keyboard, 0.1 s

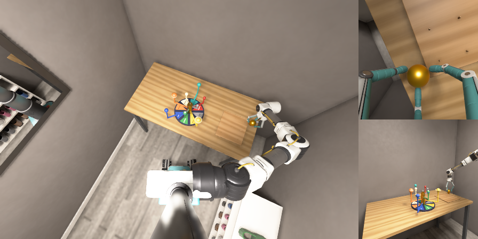R 617 1212 439, 0 100 0, -26 0 97, 56, tips 0 -34 200, 30 17 199, -30 17 200. Base. Camera 2026, -1 93 36, 100 1 0

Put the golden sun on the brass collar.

> x9 thumb 0 1 0
